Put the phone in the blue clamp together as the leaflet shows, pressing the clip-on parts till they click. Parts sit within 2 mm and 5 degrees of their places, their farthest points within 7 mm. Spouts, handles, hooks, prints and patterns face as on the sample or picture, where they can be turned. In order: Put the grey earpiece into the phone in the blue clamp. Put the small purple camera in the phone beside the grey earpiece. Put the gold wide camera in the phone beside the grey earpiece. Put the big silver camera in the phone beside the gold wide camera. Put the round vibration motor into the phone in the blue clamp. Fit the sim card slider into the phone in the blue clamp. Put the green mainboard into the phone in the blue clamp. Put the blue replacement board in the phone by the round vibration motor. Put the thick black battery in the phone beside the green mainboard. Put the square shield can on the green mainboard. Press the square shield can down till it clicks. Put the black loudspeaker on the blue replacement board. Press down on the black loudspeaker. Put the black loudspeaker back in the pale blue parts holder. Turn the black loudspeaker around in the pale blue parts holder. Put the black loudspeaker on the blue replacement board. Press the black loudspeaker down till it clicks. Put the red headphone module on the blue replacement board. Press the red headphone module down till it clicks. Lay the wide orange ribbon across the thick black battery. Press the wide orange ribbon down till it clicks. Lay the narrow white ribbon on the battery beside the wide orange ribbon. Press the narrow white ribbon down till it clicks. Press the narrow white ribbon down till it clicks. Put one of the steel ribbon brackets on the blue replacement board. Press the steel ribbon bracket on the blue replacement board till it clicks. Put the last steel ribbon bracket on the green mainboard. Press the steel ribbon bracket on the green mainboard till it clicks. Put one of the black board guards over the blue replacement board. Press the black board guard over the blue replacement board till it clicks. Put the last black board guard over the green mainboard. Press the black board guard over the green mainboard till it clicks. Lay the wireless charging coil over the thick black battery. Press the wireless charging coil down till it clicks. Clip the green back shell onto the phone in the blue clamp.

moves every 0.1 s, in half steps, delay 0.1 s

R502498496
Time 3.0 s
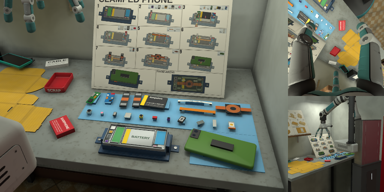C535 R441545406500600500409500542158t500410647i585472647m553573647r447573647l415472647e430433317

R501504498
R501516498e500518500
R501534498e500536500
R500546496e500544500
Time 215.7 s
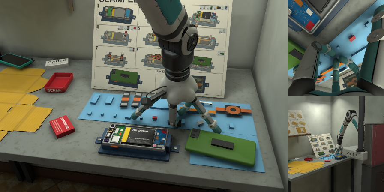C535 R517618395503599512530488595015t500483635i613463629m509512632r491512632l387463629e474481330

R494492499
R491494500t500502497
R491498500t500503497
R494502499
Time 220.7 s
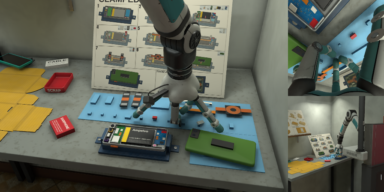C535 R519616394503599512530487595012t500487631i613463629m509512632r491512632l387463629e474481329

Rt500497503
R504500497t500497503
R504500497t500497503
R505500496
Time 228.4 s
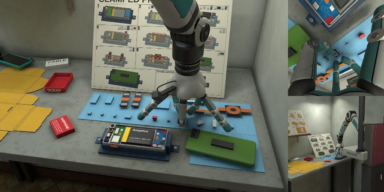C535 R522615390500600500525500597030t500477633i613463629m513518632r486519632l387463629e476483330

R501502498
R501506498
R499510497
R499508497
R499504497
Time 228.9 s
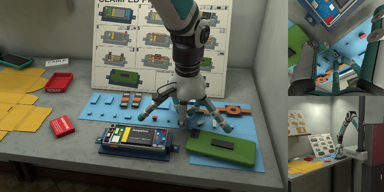C535 R522617390500600500525500597030t500477633i613463629m513518632r486519632l387463629e477485331

hold
hold
Rt500502500m499499500r501499500
Rt500506500m497496500r503496500
hold
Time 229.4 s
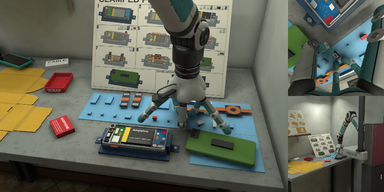C535 R522617390500600500525500597027t500479633i613463629m512517632r487518633l387463629e477485331

Rm497496500r503496500
Rt500501499i499500501m500499499r501499499l501500501
Ri496502504m499499499l503501503
Rt500503498i494502505m499498498r501498498l504502504
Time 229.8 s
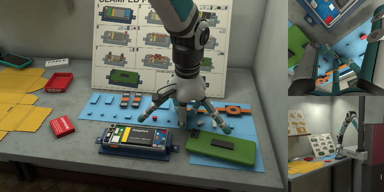C535 R522617390500600500525500597021t500482633i613463629m511515633r489515633l387463629e477485331

Ri494502505m499498499r501498499l505502504
Ri494502505l504501503
Ri495502504l503501502
Ri496501503l505501504
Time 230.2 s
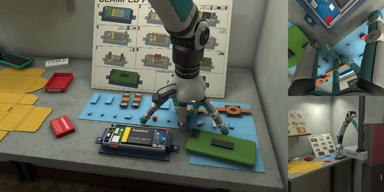C535 R522617390500600500525500597021t500482633i605466636m511515633r489516632l393465634e477485331

hold
R501496498
R501490498
R499474497
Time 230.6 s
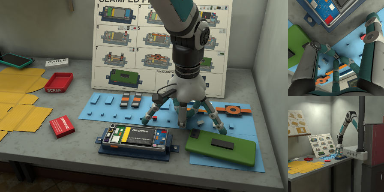C535 R522617390500600500525500597021t500482633i603466637m511515633r489516632l397466637e477485331

R497460496
R492456489
R485462476497498501500
R476476460
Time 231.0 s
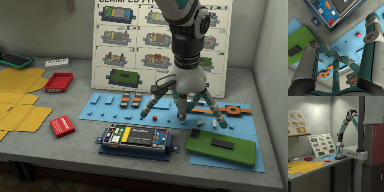C535 R521609389500600500525500597021t500482633i603466637m511515633r489516632l397466638e475480328

R466490448496496500500
R463498442495496502500
R461498441495496502500
R462500439495496502500
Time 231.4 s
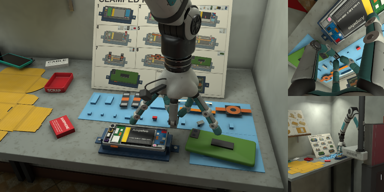C535 R513607376499600496522504597021t500482633i603466637m511515633r489516632l397466638e470472322

R463500442
R466502448496498503500
R473504456496498503500
R485512474497498501500
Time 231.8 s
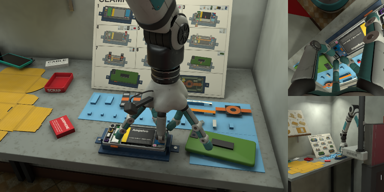C535 R506608366498600494520506598021t500482633i603466637m511515633r489516632l397466638e467468318

R495516488
hold
R501502498
hold
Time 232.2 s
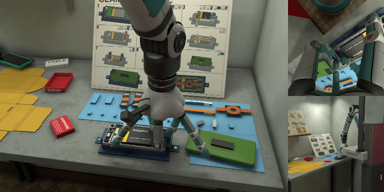C535 R505611364498600493520507598021t500482633i603466637m511515633r489516632l397466638e467468318

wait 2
R499502497
R499504497
R499506497
R499504497
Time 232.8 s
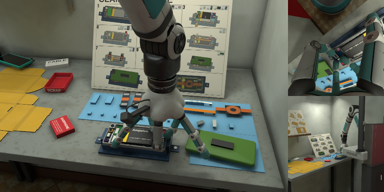C535 R505612364498600493520507598021t500482633i603466637m511515633r489516632l397466638e468468319

R500502496
hold
hold
R499500497
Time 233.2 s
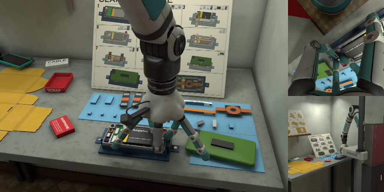C535 R505612364498600493520507598021t500482633i603466637m511515632r489515632l397466638e468468319

hold
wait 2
Rt500501499m499499499r501499499
R501500498t500499500m500499500r500499500
Rm500501500r500501500
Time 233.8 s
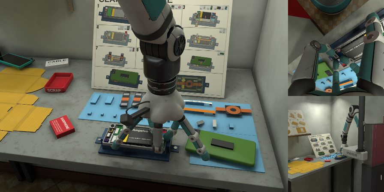C535 R505612364498600493520507598021t500482633i603466637m511515632r489515632l397466638e468468319

Rt500499500m501501500r499501500
Rt500498500m501502500r499502500
hold
Rt500497501r499501500
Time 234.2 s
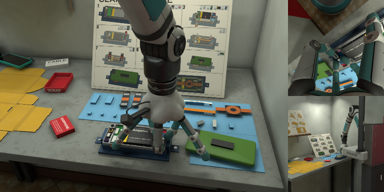C535 R505612364498600493520507598025t500480632i603466637m512516633r488517632l397466638e468469319

Rm501501500
R499492497t500498501
R499480497t500498501
R501470503t500499500i504499497l496499497
R503466511503500499500i507498495l493498495
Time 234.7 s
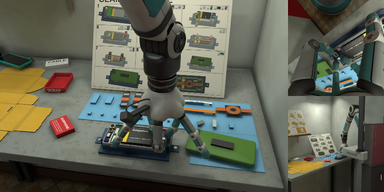C535 R505609364498600493520507598027t500478633i603466637m513517633r487517632l397466637e467467317

R506472526505500498500i508498494l492498493
R509482543507500499500t500501500i506498495l494498495
R509492548507500499500i503499497
R508496540507500499500
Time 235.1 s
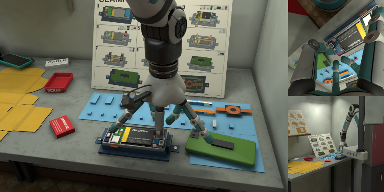C535 R506605372499600498520503598027t500479633i611464631m513517633r487517632l391464632e466467318

R506496523505500498500i501499498l496499496
Ri503499497l497499497
Ri503499498
Rl497499497
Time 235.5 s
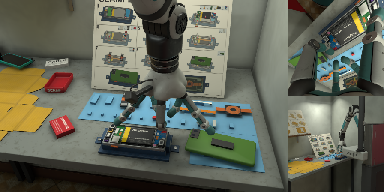C535 R507604375500600500520500598027t500479633i611464631m513517633r487517632l389464631e466467319

hold
hold
R501500498t500496500i501500499m502503500r498503500
R501502498t500493500m504506500r496506500
R499502497t500490500m506508500r494508500
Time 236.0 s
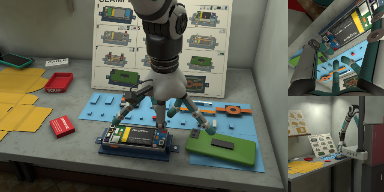C535 R507605375500600500520500598030t500477633i612463629m514518632r486518632l388464630e466468319

R498502499t500489504m506509504r494509504
R498504499t500490507m507509508r493510508
R501504498t500490510m506509511r494509511
R501504498t500490509m507509510r494509510
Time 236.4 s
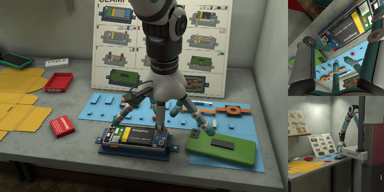C535 R507605376500600500520500598052t500465637i612464629m520527636r480527636l388464630e466468320

R501504498t500493506m505507506r495507506
R499504497m503504503r497504503
R499504497
R499506497
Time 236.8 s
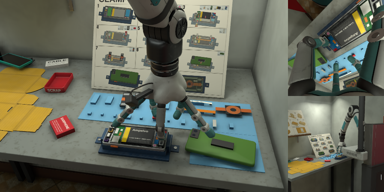C535 R507607375500600500520500598075t500456646i612464629m527537646r473537646l388464630e467469320

R501508498t500499500
R501512498
R501516498
R501520498t500498501
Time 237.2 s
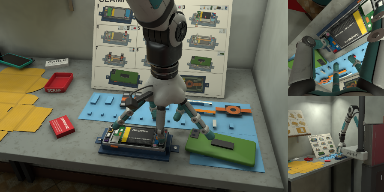C535 R507608375500600499520501598075t500455645i612464629m527537646r473537646l388464630e468470321

R501526498t500498502
R501532498
R501536498
R501536498t500497503
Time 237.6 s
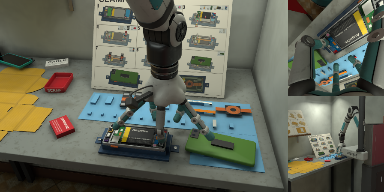C535 R507609375500600497520503598075t500456645i612464629m527537646r473537646l388464630e468471322

Rt500496504
hold
Rt500495505
hold
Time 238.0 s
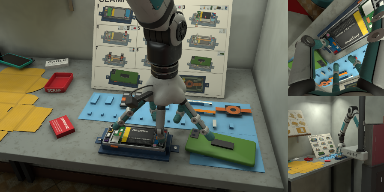C535 R507609375499600495520505598075t500456645i612464629m527537646r473537646l388464630e468472323

Rt500495505
Rt500494504
Rt500494504
R499536497
R499528497t500493504
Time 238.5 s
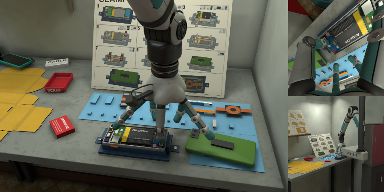C535 R507609375499600494521506598075t500456646i612464629m527537646r473537646l388464630e468472323

R499518497
R500508496t500493503
R500500496
R500490496t500493501
